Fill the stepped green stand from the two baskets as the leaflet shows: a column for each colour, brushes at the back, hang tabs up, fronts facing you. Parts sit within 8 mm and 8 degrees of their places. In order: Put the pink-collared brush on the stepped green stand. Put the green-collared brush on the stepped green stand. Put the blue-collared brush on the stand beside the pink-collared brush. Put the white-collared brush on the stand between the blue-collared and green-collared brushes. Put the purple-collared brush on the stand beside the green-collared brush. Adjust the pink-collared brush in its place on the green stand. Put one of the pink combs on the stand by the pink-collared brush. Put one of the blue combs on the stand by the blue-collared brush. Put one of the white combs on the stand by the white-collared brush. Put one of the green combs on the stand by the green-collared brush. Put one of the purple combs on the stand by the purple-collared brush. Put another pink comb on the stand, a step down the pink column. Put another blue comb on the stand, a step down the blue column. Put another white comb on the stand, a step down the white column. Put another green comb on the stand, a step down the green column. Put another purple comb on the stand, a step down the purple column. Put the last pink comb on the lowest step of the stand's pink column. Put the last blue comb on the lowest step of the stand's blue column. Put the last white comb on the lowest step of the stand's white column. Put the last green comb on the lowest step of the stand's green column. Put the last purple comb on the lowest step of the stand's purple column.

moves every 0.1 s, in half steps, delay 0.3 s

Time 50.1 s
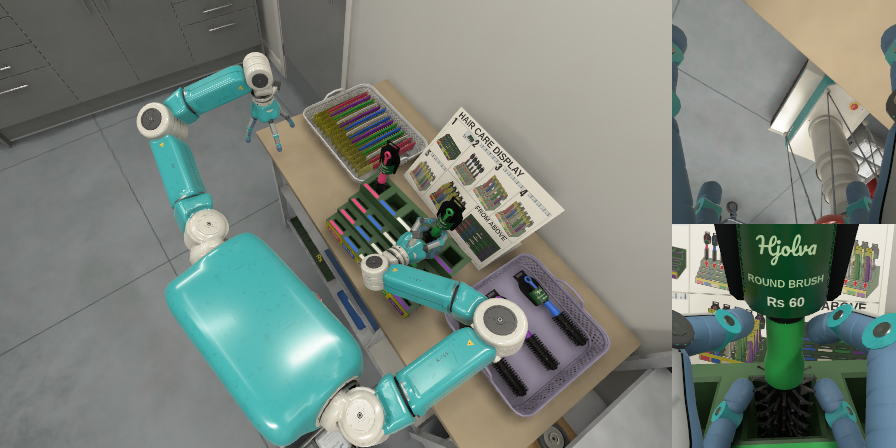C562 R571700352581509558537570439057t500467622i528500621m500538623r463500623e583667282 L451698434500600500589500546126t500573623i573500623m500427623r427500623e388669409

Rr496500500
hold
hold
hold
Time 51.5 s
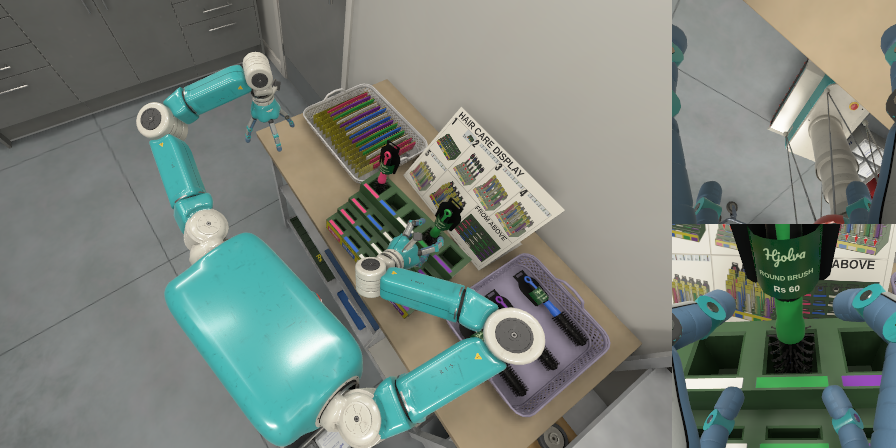C562 R560693343570537561519573434076t500456623i545500623m500546623r453500623e582652274 L451697434500600500589500546126t500573623i573500623m500427623r427500623e388668409

R525484463547556557500e520520463
R525484463548560555500
R525484463547560553500e511506462
R525484463547562553500e505490451
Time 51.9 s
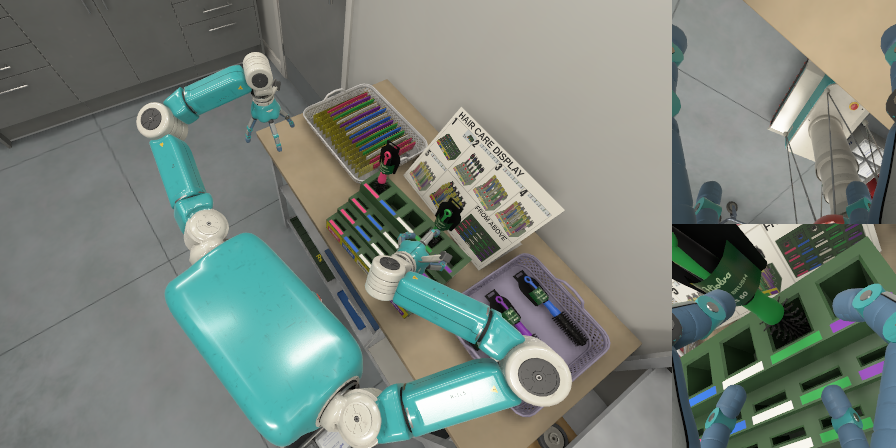C562 R561688334562555555463583459076t500456623i545500623m500545623r455500623e586652262 L451698434500600500589500546126t500573623i573500623m500427623r427500623e388669409

R525484463547562551500e503492452
R530488465546564549500e507504455
R537494469546564549500t500502500i498500500m500497500r503500500
R552504474545562545500t500504500i494500500m500494500r506500500
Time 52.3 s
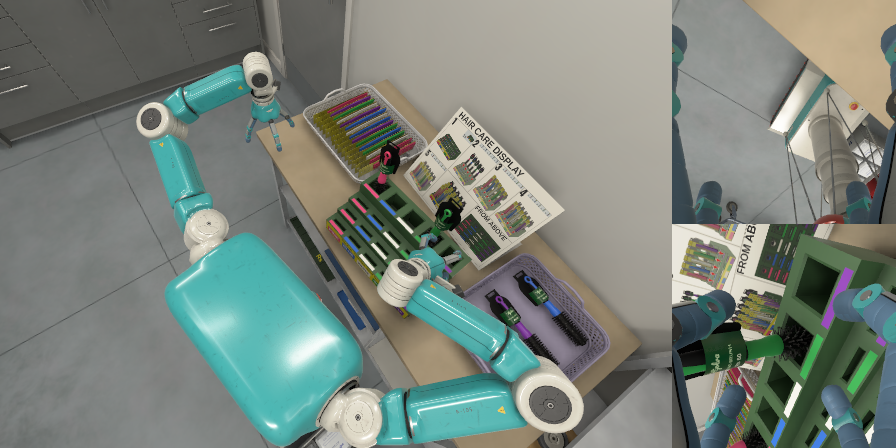C562 R567685326562562549425565513076t500456623i545500623m500545623r455500623e588653252 L451697434500600500589500546126t500573623i573500623m500427623r427500623e388669409

R565516480540560545500t500502500i498500500m500498500r502500500
R575524485537556542500t500506499i492500499m500492499r508500499
R581528489534554541500t500499500i501500500m500501500r499500500
R582530491532554539500t500499500
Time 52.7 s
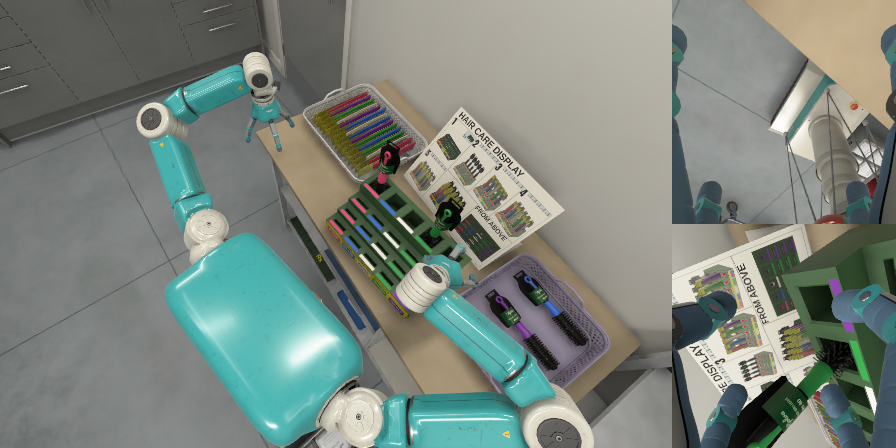C562 R575685319560568542428523565072t500457623i543500623m500543623r457500623e590656242 L451698434500600500589500546126t500573623i573500623m500427623r427500623e388669409

R582530491531556537500
R582530491530558536500
R583530488530558536500
R583530488528558534500
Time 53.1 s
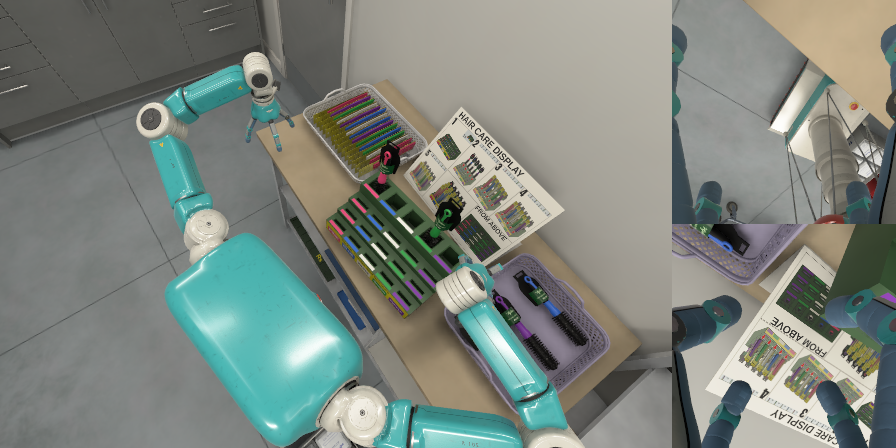C562 R592691316554576537460484590068t500459623i540500623m500540623r460500623e592663231 L451697434500600500589500546126t500573623i573500623m500427623r427500623e388669409

R582530491526560535500e502514489
R582530491525562533500
R584528490525562531500
R582530491522562530500
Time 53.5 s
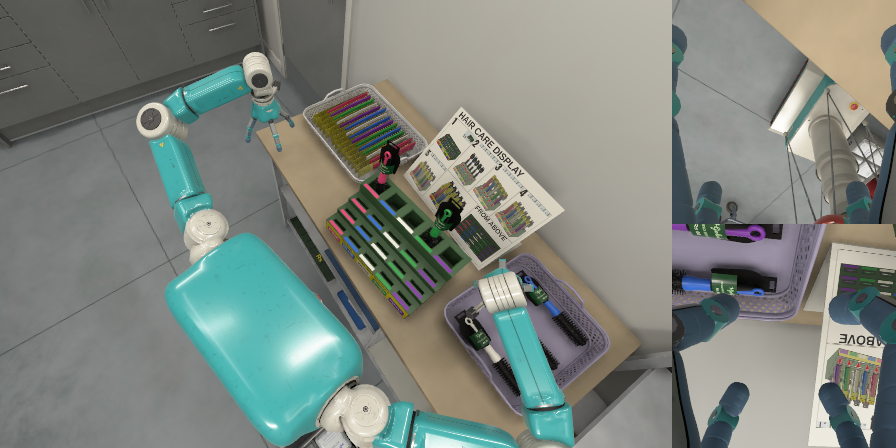C562 R611699314548582532509459591070t500458623i542500623m500542623r458500623e593669226 L451697434500600500589500546126t500573623i573500623m500427623r427500623e388669409

R582530491522564530500
R584530490521566528500
R584530490519566527500
R584530490518566525500
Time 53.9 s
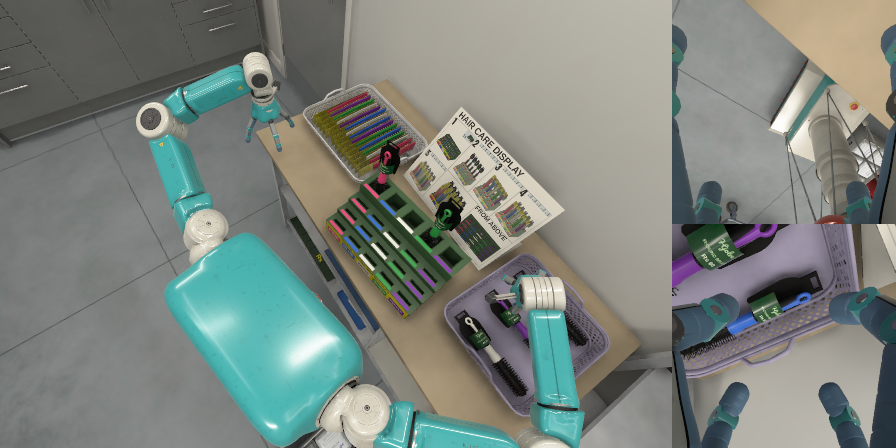C562 R629706311541587527558453567070t500458623i542500623m500542623r458500623e594673227 L451698434500600500589500546126t500573623i573500623m500427623r427500623e388668409

R580530491515566524500
R573532494513564523500
R559536497511556519500
R537534501507542514500
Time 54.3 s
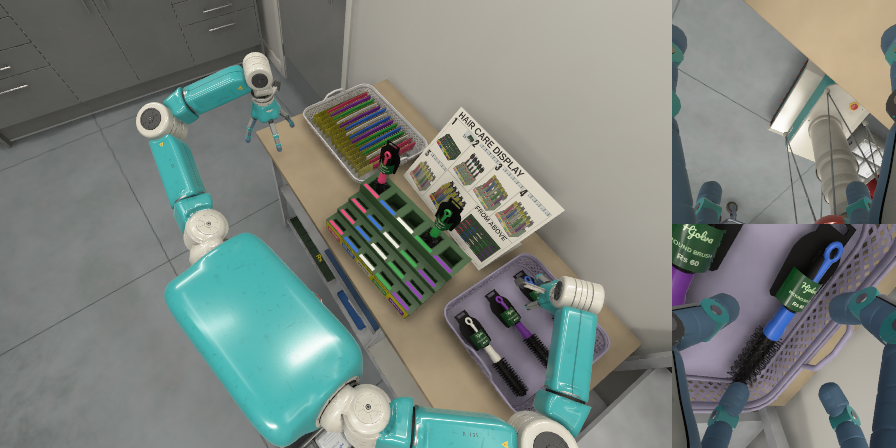C562 R647713309533592521590462522070t500458623i542500623m500542623r458500623e596677234 L451698434500600500589500546126t500573623i573500623m500427623r427500623e388668409

R518528502504528509500
R505514502501514504500
R502504499
R499498498
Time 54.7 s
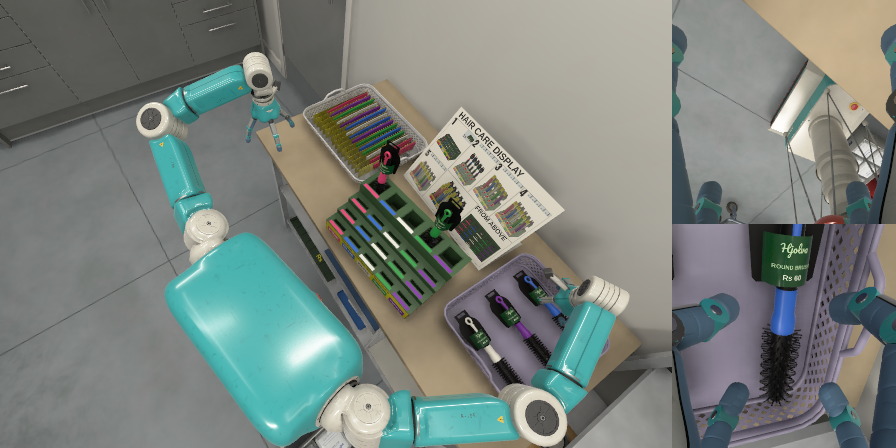C562 R659722308527595517595477481070t500458623i542500623m500542623r458500623e597682246 L451698434500600500589500546126t500573623i573500623m500427623r427500623e388668409

hold
R501498497
R510510492
R517526489502500499500
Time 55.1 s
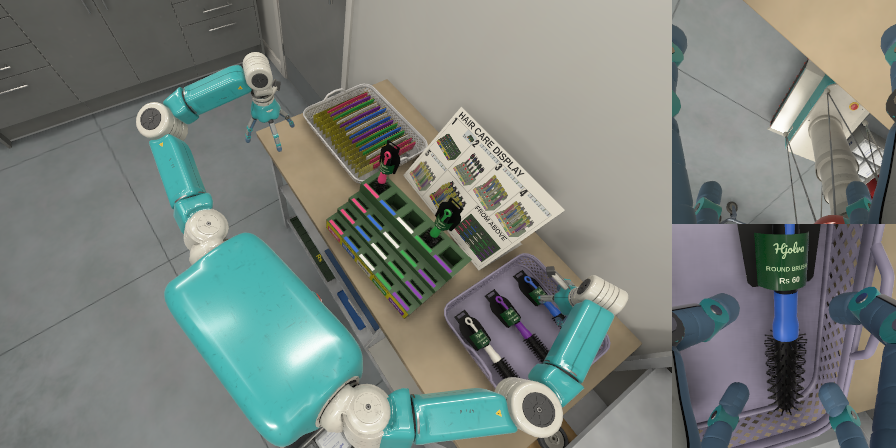C562 R660724309526595515594479475070t500458623i542500623m500542623r458500623e597683248 L451698434500600500589500546126t500573623i573500623m500427623r427500623e388668409

R524540489
R524548491
R521546499e498516518
R512540504t500504500i496500500m500496500r504500500
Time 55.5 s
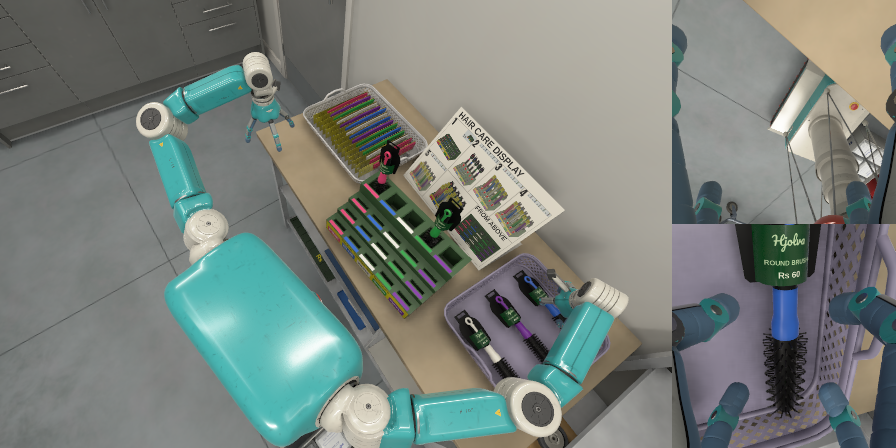C562 R662727307526595516594478475070t500458623i542500623m500542623r458500623e597684248 L451698434500600500589500546126t500573623i573500623m500427623r427500623e388668409

R508528505t500505500i495500500m500495500r505500500
R506520504t500505500m500495500r505500500
R501510502t500505500i495500500m500495500r505500500
R499502503t500505500i495500500m500495500r505500500
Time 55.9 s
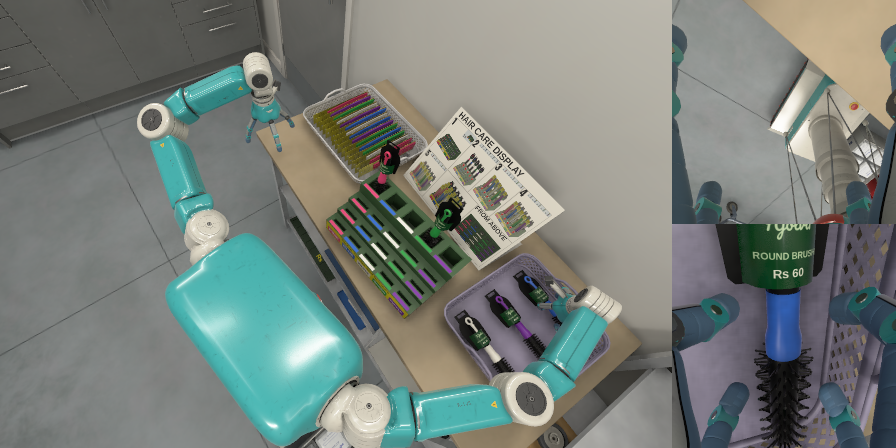C562 R667738307526595516594478475069t500459623i542500623m500542623r458500623e597688252 L451698434500600500589500546126t500573623i573500623m500427623r427500623e388669409

R497498503t500505500m500501500r501500500
Rt500505500i495500500m500501500r499500500
Rt500505500i495500500
Rt500505500
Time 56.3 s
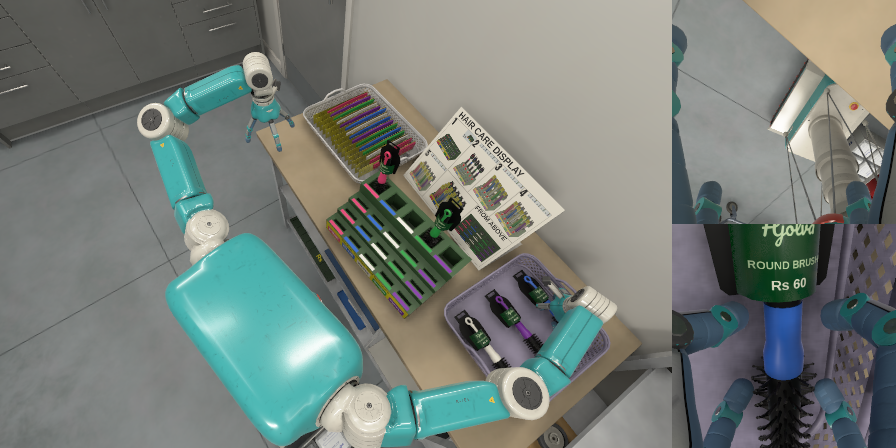C562 R668741308526595516594478475058t500465623i536500623m500537623r463500623e597690254 L451698434500600500589500546126t500573623i573500623m500427623r427500623e388669409

Rt500505500i496500500
Rt500505500i496500500
Rt500505500i496500500
Rt500505500i496500500
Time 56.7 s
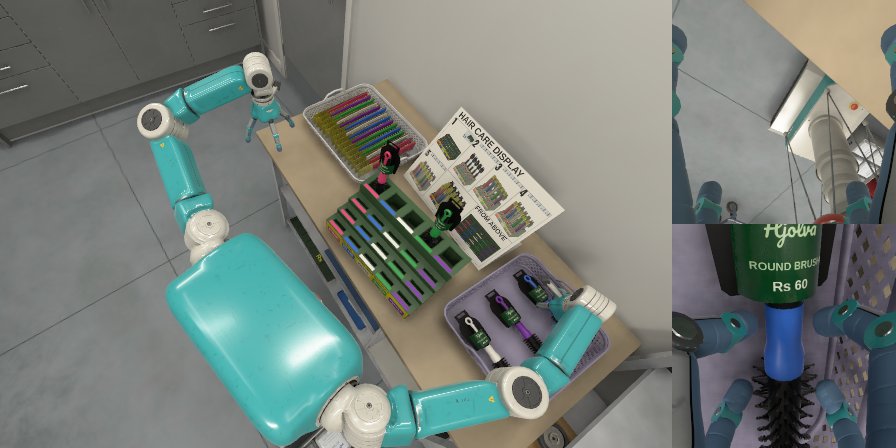C562 R667741308526595516594478475053t500471623i531500623m500538623r462500623e596690254 L451698434500600500589500546126t500573623i573500623m500427623r427500623e388669409

Rt500505500i496500500
Rt500505500i496500500
Rt500505500i496500500
Rt500505500i496500500
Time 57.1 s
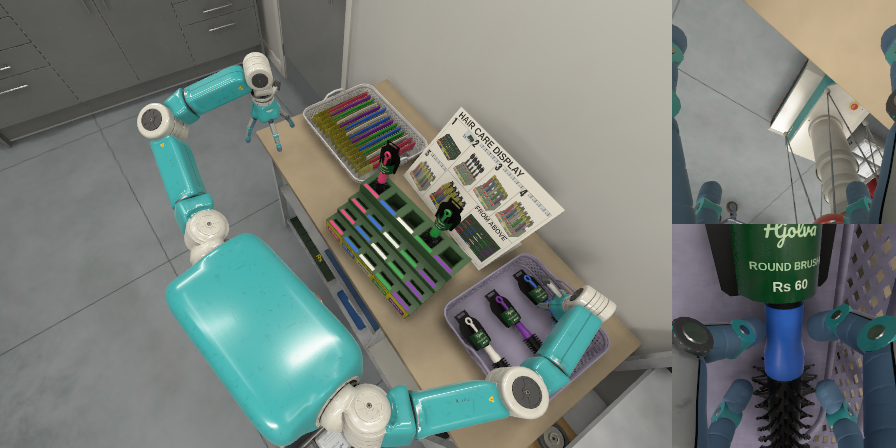C562 R667741308526595516594478475047t500478623i526500623m500538623r462500623e596690254 L451698434500600500589500546126t500573623i573500623m500427623r427500623e388669409

Rt500501500i499500500r501500500
Rt500505497i493500497m500491498r509500498
Rt500510494i485500493m500483495r517500495
Rt500514492i480500490m500478493r521500493
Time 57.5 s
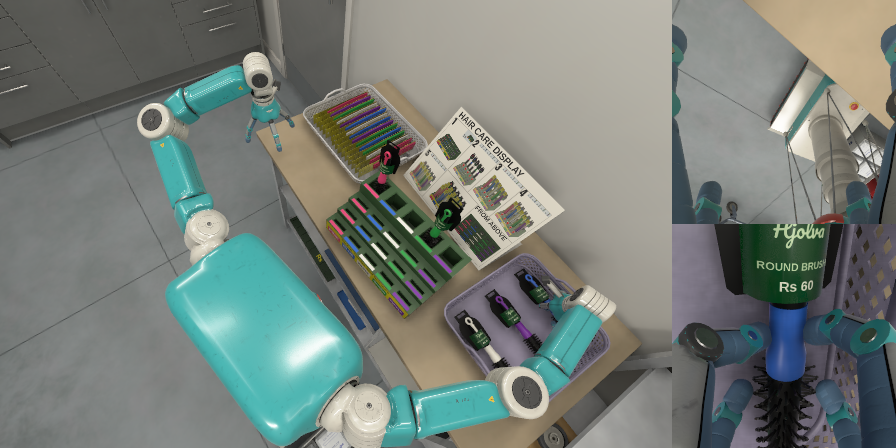C562 R667741308526595516594478475043t500482624i523500623m500539623r462500623e596690254 L451698434500600500589500546126t500573623i573500623m500427623r427500623e388669409

Ri482500491m500480494r519500494
R497494499t500512494
R497474499m500481495r518500495
R494450496499498498500
R486428490496484495500
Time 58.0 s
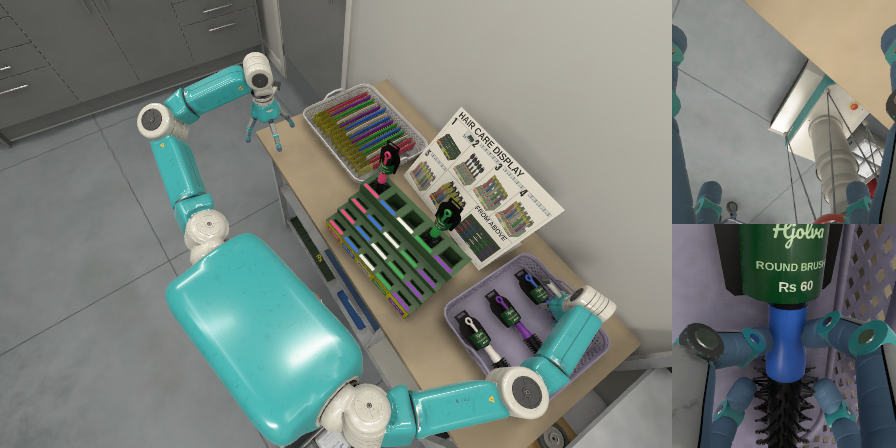C562 R667741308526595516594478475038t500484622i521500622m500536622r465500622e596690254 L451698434500600500589500546126t500573623i573500623m500427623r427500623e388669409

R477416485492468495500
R467404480488456492500
R459396481487448488500
R451394482486442486500
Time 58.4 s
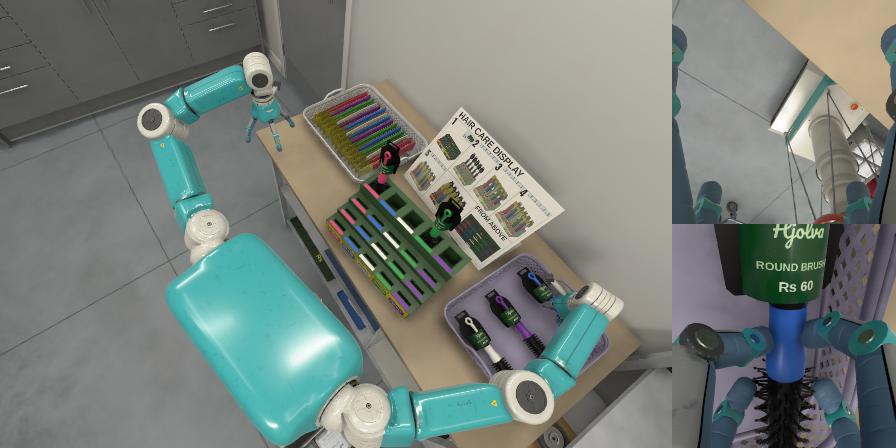C562 R666732307527595516595476479038t500484622i521500622m500536622r466500622e597686251 L451698434500600500589500546126t500573623i573500623m500427623r427500623e388669409

R445398484486438484500e493454453
R438408489485436482500e487456449
R433414491485436478500
R430424494486436475500
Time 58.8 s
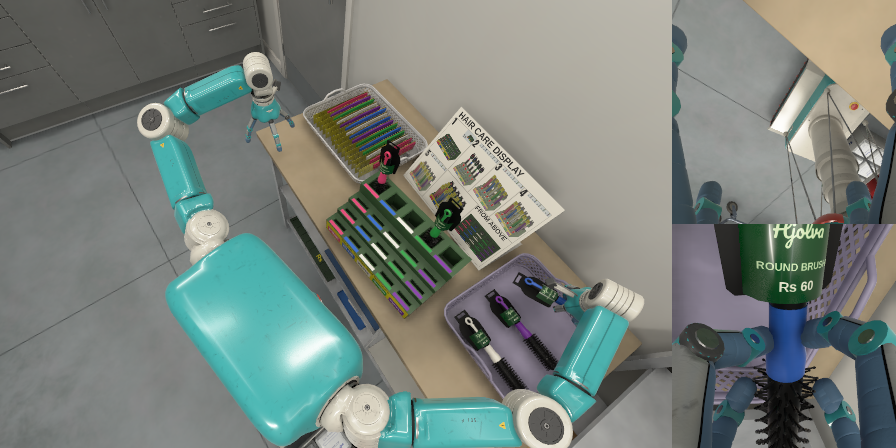C562 R658711304529594517593468518038t500484622i521500622m500536622r466500622e596677241 L451698434500600500589500546126t500573623i573500623m500427623r427500623e388669409

R425428500486434473500
R420438502484434470500
R417444506485436465500
R415448506484436463500t500511495i482500491m501481495
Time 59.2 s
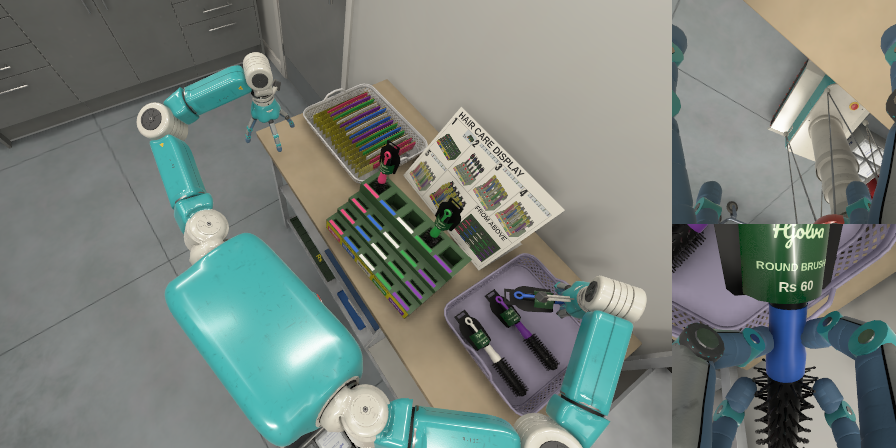C562 R644693303534591522567459562038t500484622i521500622m500536622r466500622e594669231 L451698434500600500589500546126t500573623i573500623m500427623r427500623e388669409

R413450507482438462500m501481495
R413452507478440459500m501481495
R414452509478442457500m501481495
R414454509476442458500m502481495e490476497
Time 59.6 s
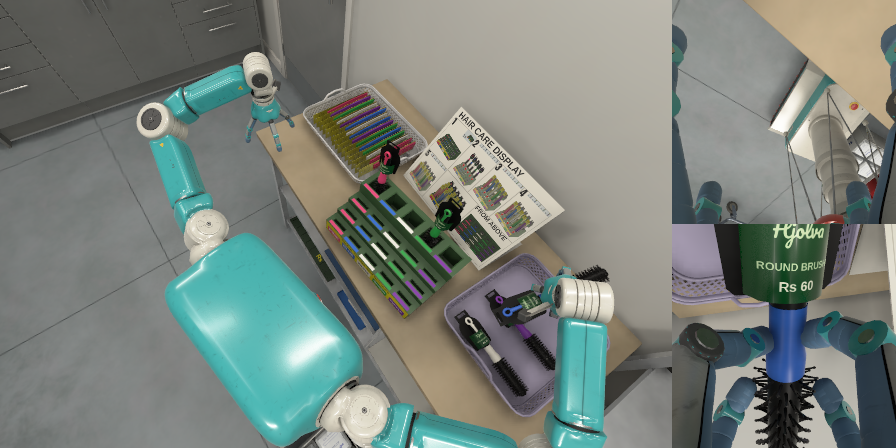C562 R627681304544584531519458589038t500484622i521500622m500536622r466500622e591665223 L451698434500600500589500546126t500573623i573500623m500427623r427500623e388669409

R414452509473444457500m502481494e491472504
R414452509472448455500m502481494
R414452509472448453500m502481494
R415452508468450450500m502481495
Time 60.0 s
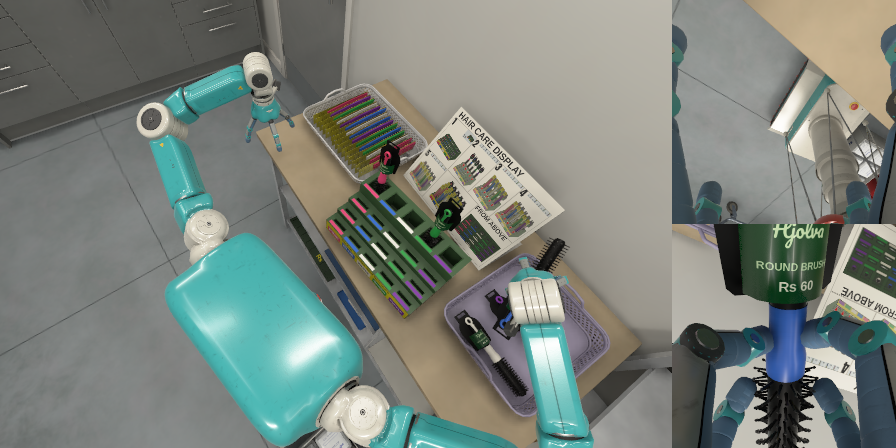C562 R608670307554575539467476591038t500484622i521500622m500536622r466500622e589660221 L451698434500600500589500546126t500573623i573500623m500427623r427500623e388669409

R415454508468454448500m502481495
R414452509468456448500m502481495
R414454511466458449500m502481494e477446541
R414458515463460448500m502481494e463430531
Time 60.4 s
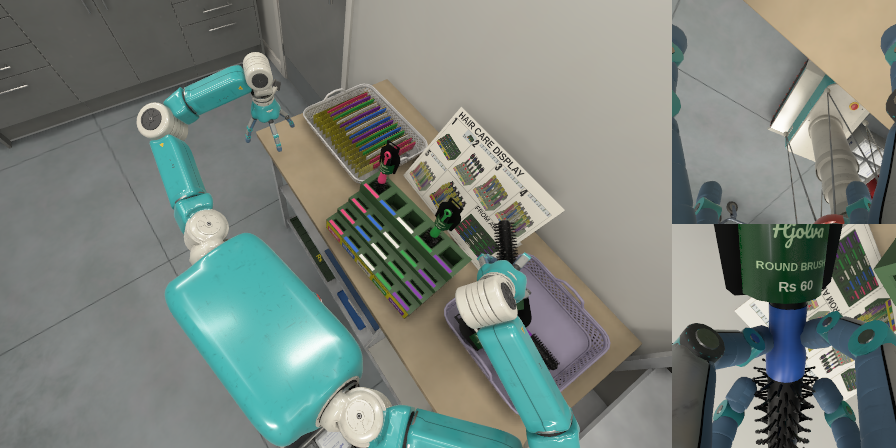C562 R590660309562563546432514572038t500484622i521500622m500536622r466500622e587654225 L451698434500600500589500546126t500573623i573500623m500427623r427500623e388669409

R416464521462462444500m502481495e452424531
R419478535459464443500m502481495e447426541
R424492548457466443500m502481495e446432554
R431508560458470445500m502481495e442440569
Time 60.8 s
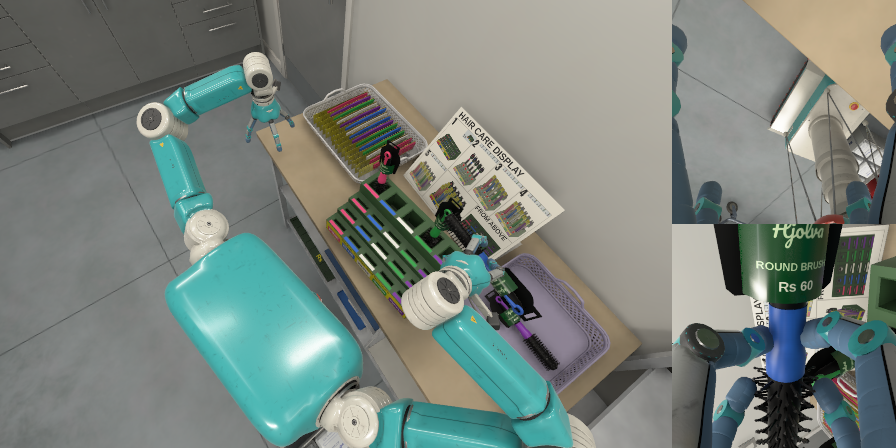C562 R572651312569550552428557539038t500484622i521500622m500536622r466500622e583643234 L451698434500600500589500546126t500573623i573500623m500427623r427500623e388669409

R437520571459472447500m502481495e442450579
R444530579458474450500m503481495e444466591
R448538584458478450500m503481495e446482601
R451540587458480452500m503481495e442492603
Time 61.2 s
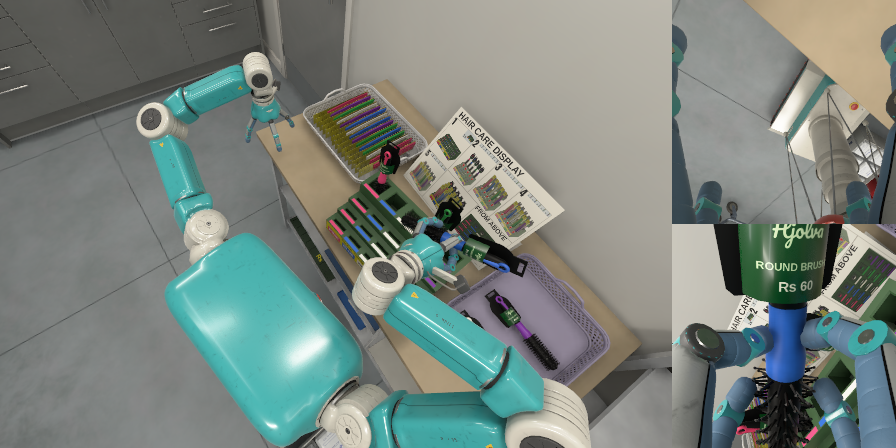C562 R555649323574537556455589500038t500484622i521500622m500536622r466500622e571628245 L451697434500600500589500546126t500573623i573500623m500427623r427500623e388669409

R453540586461482453500m503481495
R462544582466484455500m503481495
R473548583471488457500m503481494
R488552581479492461500m503480494
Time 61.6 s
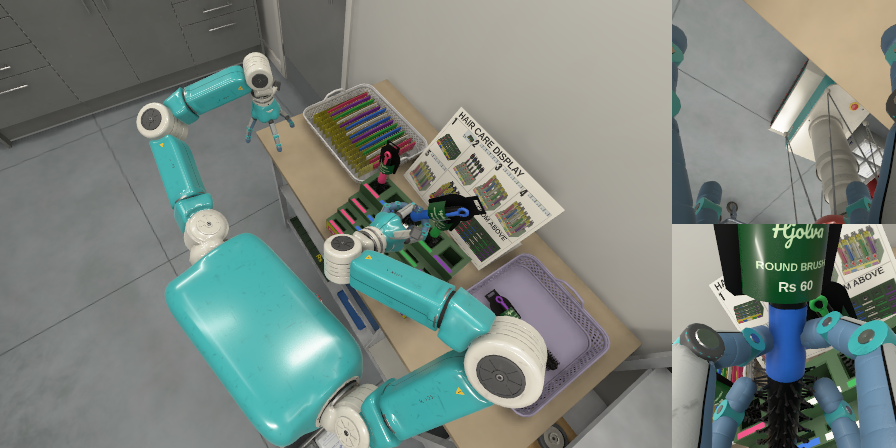C562 R544657341576528559494593465038t500484622i521500622m500536622r466500622e558623266 L451698434500600500589500546126t500573623i573500623m500427623r427500623e388669409

R499554577487494466500m503481494
R511552570494494472500m503481495
R517550564499496475500m503481495
R517542551501498480500m503481495
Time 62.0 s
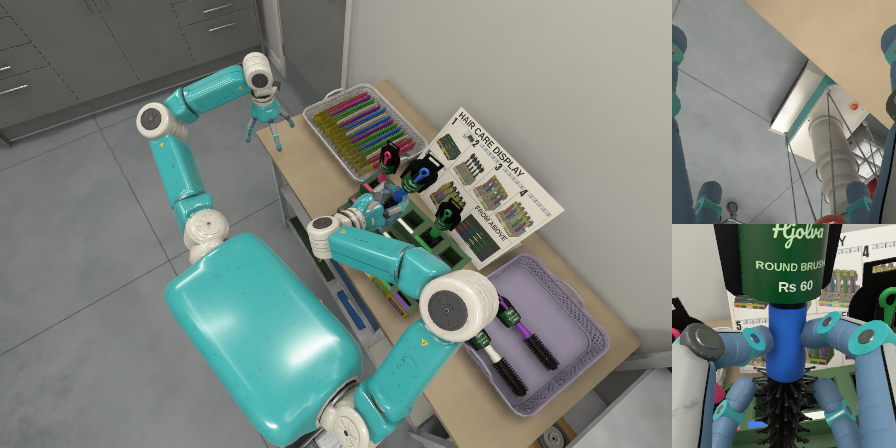C562 R539667359578516560526580445038t500484622i521500622m500536622r466500622e547626285 L451698434500600500589500546126t500573623i573500623m500427623r427500623e388669409

R513530536501498487500m503481494
R507514519m503480494
R501504504501500497500m503480494
Rm503481494
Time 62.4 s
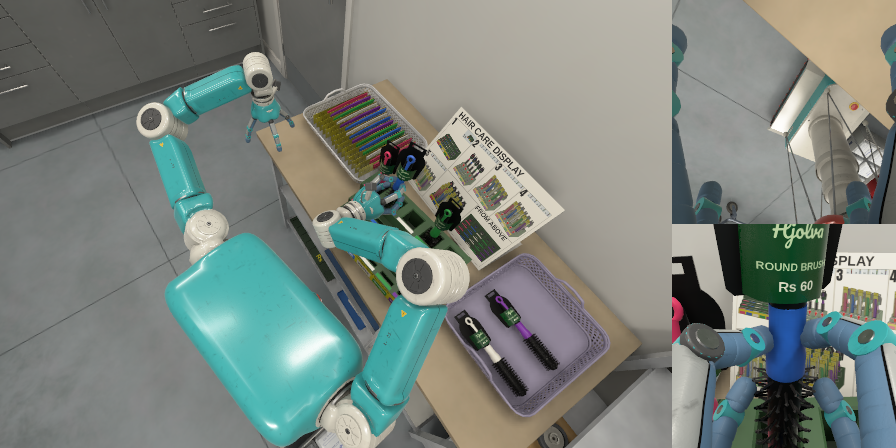C562 R542678374579503562542572444038t500484622i521500622m500536622r466500622e542635298 L451698434500600500589500546126t500573623i573500623m500427623r427500623e388669409

Ri481500490m503481494
Rm503481494
Rm503481494e509506501
Rm503481494e523518504
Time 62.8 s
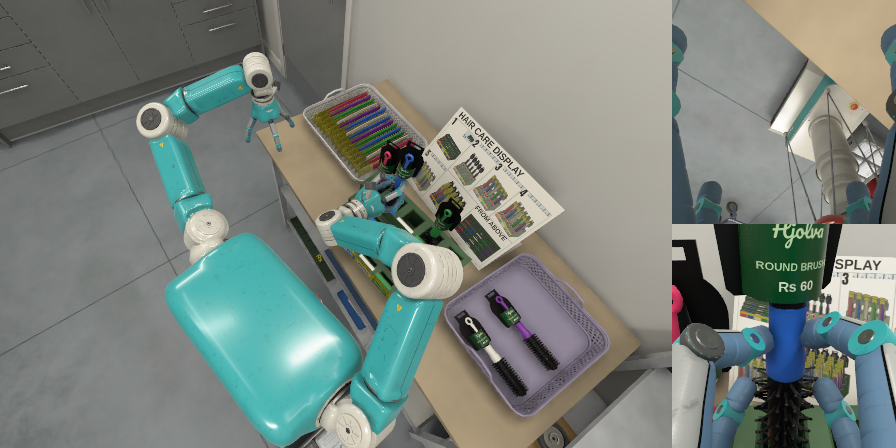C562 R543680376578499562544570445038t500484622i521500622m500536622r466500622e541637300 L451698434500600500589500546126t500573623i573500623m500427623r427500623e388669409

R500496500m503481494e530524506
R503496501m503481494
R504498505499502498500m504481494
R504500505499504498500m504481494e489500504
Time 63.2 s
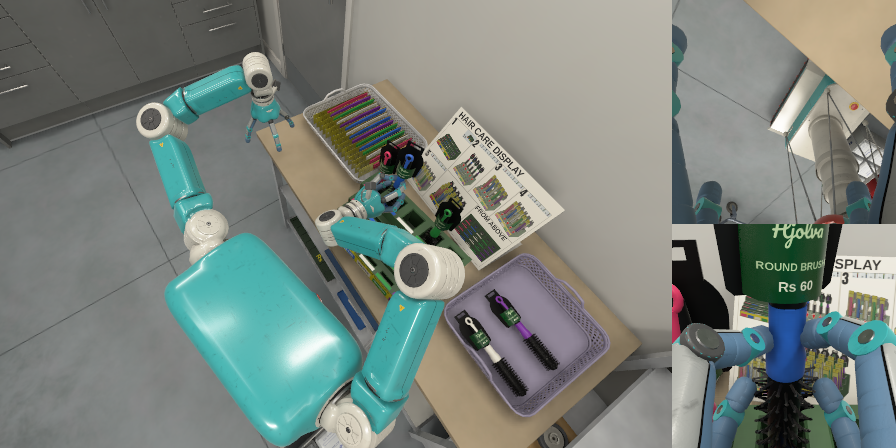C562 R543680376578500562544570445038t500484622i521500622m500536622r466500622e543639300 L451698434500600500589500546126t500573623i573500623m500427623r427500623e388669409

R505500507m504481494
R505498507501502497500m504481494
R506500504501504497500m504481494
R506502504499504498500t501511495m504481494r517500496
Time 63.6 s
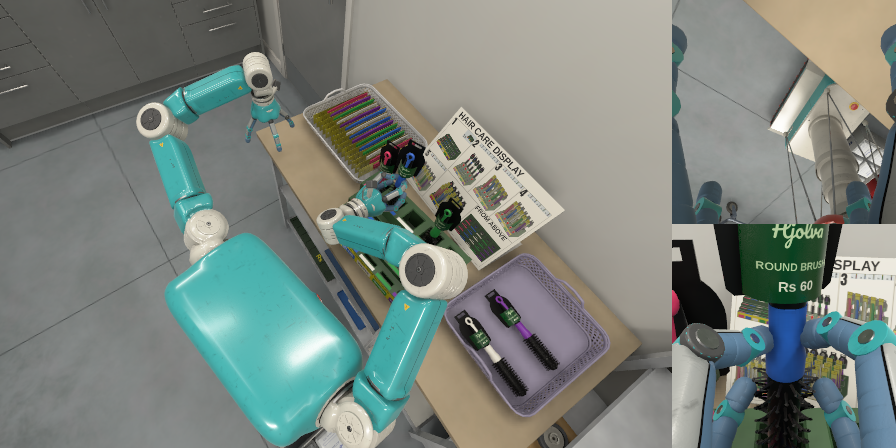C562 R544681377579499561544570443038t500484622i521500622m500536622r466500622e545641301 L451698434500600500589500546126t500573623i573500623m500427623r427500623e388669409

R505500507t501511495m504481494
R505498507499502498500m504481494
R504498505499504498500m504481494
R506500504t501511494m504481494
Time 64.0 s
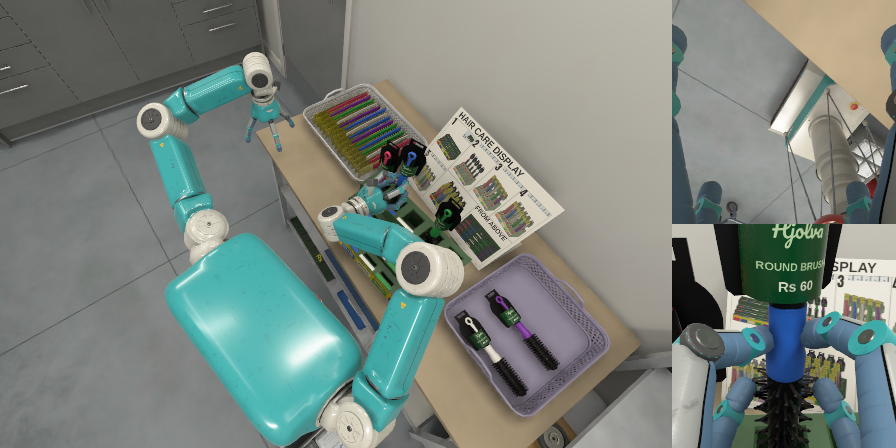C562 R546681378581498559543569443038t500484622i521500622m500535622r465500622e544642302 L451698434500600500589500546126t500573623i573500623m500427623r427500623e388669409

R507500506499504498500t501511494m504481494
R503502503t501511494m504481494
R500506500t501511495m504481495
R499508498t501511495m504481494
